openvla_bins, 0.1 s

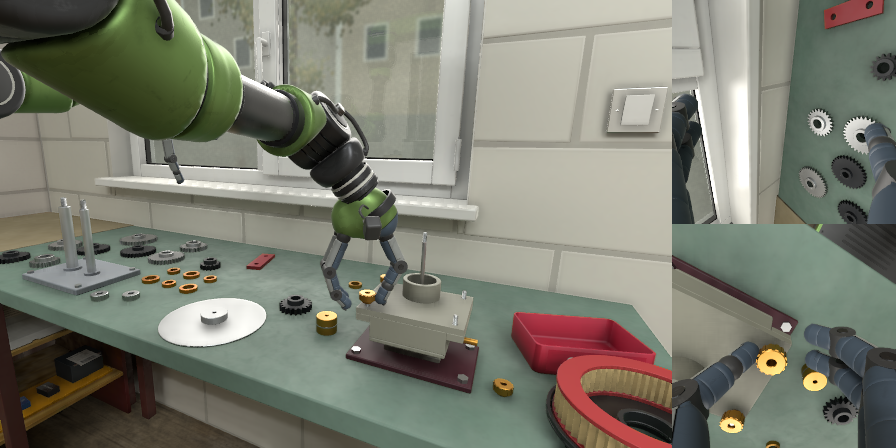R 37 100 519, -2 98 21, -99 1 -14, 36, tips 0 -29 146, 12 24 147, -12 24 146. L -347 -170 898, 27 58 77, -33 81 -49, 126, tips 0 75 145, 12 -74 147, -12 -74 147. Base. Camera 315, 2 -98 -21

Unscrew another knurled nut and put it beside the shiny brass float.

129 128 129 128 128 128 67 128 128 128 128 128 128 128 128 128 128 128 129 128 128 128 255 128 128 128 128 128 128 128 128 128 128 128 128
